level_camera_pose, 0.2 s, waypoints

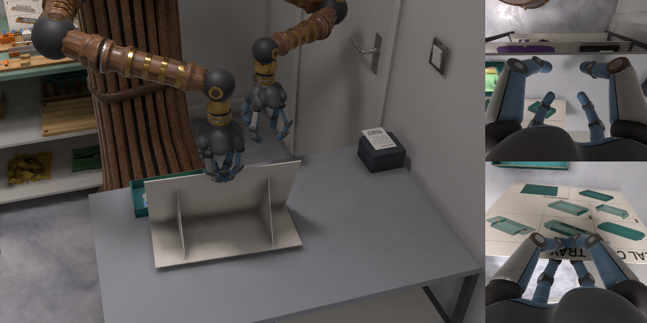R -62 1039 1247, 0 100 2, 88 1 -48, 3, tips 0 -10 174, 11 0 176, -4 13 178, -13 2 178. L 69 1158 1605, 2 100 -8, 50 6 87, 80, tips 0 50 179, 50 0 179, 0 -50 179, -50 0 179. Base. Camera 1296, 0 62 78, 100 1 0
R484760562500600502588501452003t500500500i500500500m500500500r500500500 L517790651502600492550506587080t500500500i500500500m500500500r500500500 B500500500

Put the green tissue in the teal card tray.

R486762558500600500587500451000t499520485i480514487m500468477r540493466 Lt500499500
